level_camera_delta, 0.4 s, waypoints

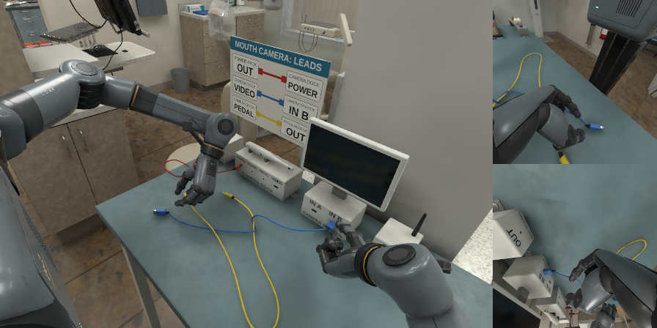R 206 466 400, -6 11 99, -31 94 -13, 10, tips 16 28 123, 25 66 125, 6 44 75, -13 40 66. L -161 528 570, -68 73 -3, -34 -28 90, 10, tips 17 -27 123, 25 -65 125, 6 -43 75, -13 -40 67. Base. Camera 586, 2 59 81, 100 -3 0

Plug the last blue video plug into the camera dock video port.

R500500500t500500500i500500500m500500500r500500500 L461521489499500501500t500500500i500500499m500500500r500500501 B500500500
